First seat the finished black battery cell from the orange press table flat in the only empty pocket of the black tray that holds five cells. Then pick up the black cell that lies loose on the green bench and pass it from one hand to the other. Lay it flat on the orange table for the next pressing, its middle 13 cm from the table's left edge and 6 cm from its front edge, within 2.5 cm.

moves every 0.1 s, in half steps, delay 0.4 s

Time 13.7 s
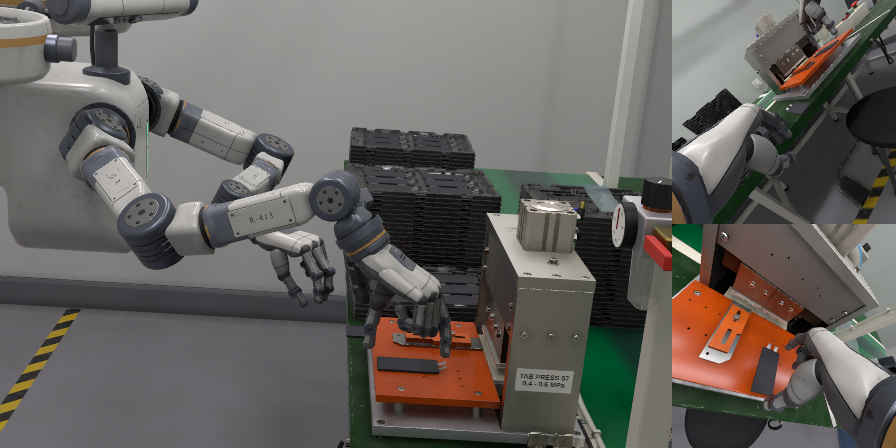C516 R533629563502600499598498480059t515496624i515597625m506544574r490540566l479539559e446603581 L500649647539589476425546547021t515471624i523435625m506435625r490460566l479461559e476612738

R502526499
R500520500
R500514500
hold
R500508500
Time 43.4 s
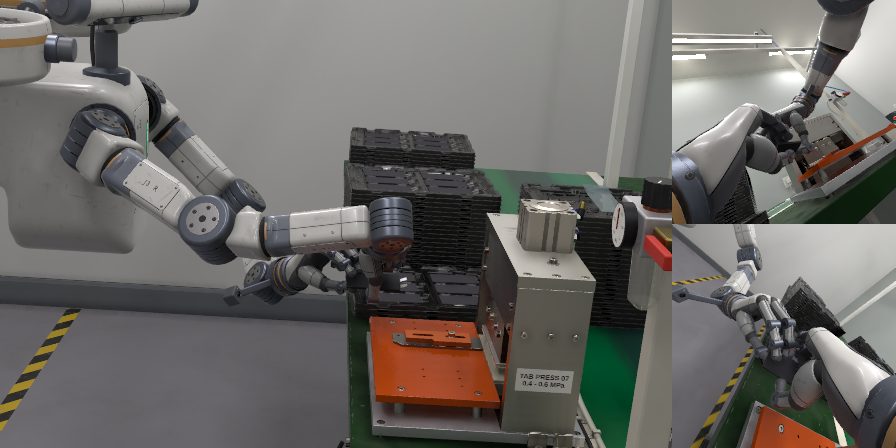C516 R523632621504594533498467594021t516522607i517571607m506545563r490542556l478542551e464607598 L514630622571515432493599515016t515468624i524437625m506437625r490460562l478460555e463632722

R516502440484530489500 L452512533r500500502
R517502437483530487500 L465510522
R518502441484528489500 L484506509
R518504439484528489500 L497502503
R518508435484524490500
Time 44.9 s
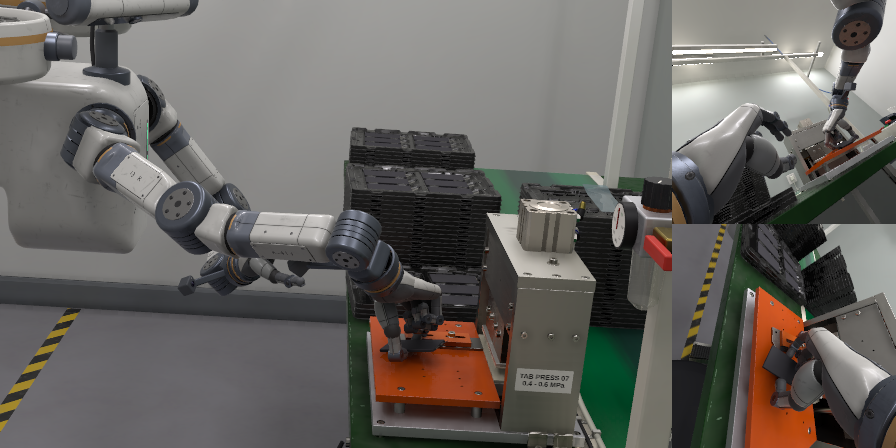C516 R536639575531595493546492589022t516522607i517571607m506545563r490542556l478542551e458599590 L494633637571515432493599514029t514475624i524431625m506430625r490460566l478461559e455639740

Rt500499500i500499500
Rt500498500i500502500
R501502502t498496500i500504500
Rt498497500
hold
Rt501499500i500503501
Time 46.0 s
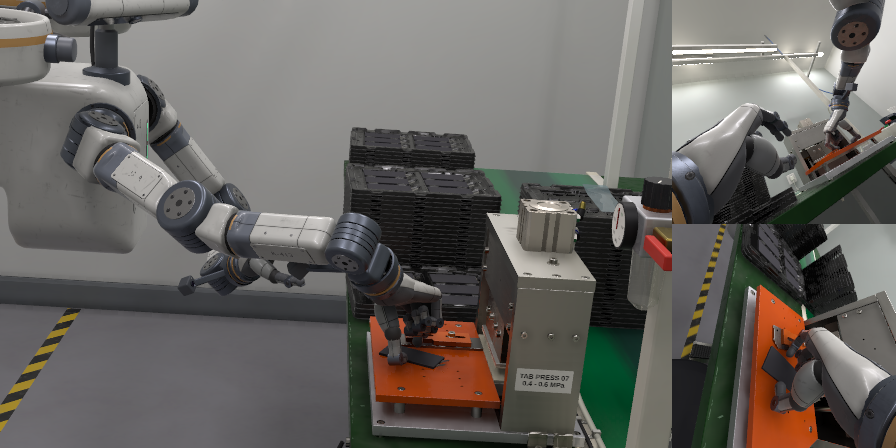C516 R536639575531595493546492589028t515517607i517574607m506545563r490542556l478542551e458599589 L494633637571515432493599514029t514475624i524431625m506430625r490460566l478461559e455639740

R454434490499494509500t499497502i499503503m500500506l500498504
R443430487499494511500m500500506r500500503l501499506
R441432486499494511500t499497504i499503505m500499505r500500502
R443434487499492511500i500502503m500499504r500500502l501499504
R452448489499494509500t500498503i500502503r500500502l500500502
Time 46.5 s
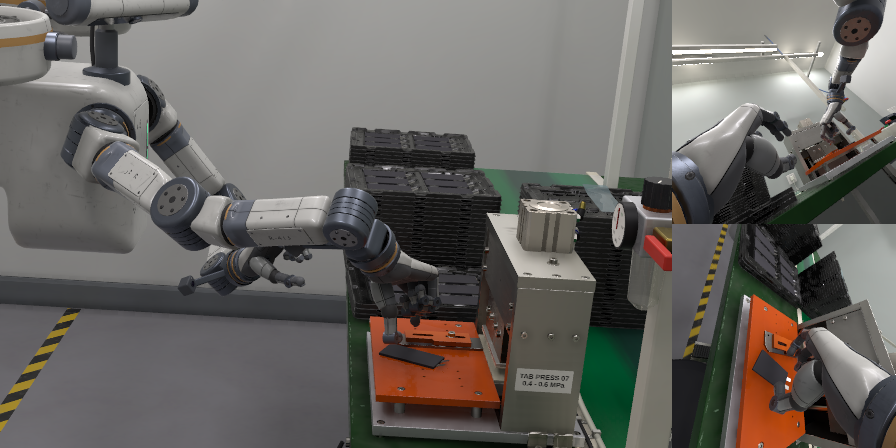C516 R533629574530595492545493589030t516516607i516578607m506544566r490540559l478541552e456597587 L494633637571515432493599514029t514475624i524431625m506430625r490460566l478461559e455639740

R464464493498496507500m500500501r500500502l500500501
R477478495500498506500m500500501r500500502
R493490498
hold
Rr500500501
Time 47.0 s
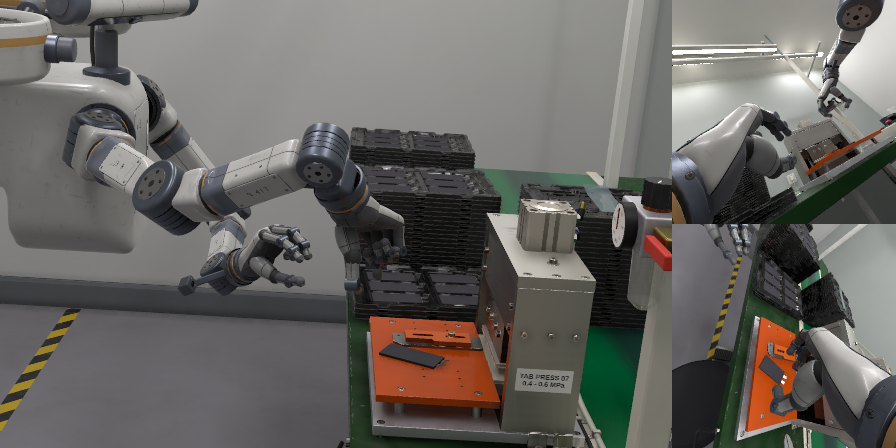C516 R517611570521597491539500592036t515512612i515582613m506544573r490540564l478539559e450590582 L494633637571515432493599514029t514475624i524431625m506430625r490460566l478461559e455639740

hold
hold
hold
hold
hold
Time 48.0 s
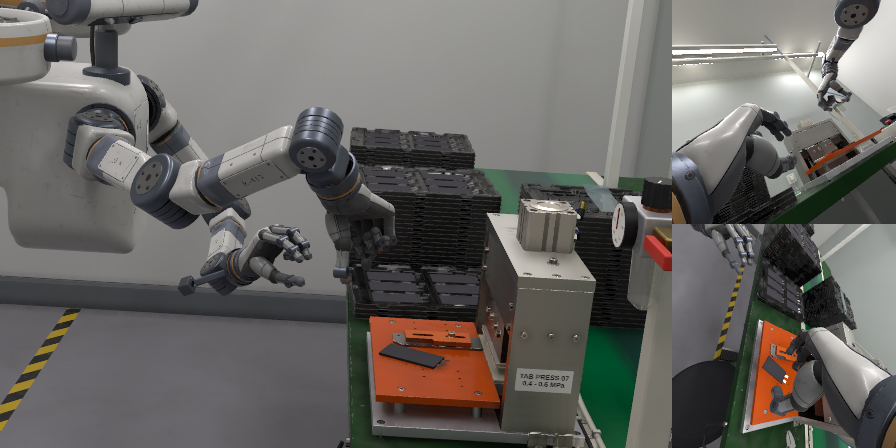C516 R515609570519598492538500592036t515512612i515582614m506544574r490540566l478539559e451589582 L494633637571515432493599514029t514475624i524431625m506430625r490460566l478461559e455639740

done
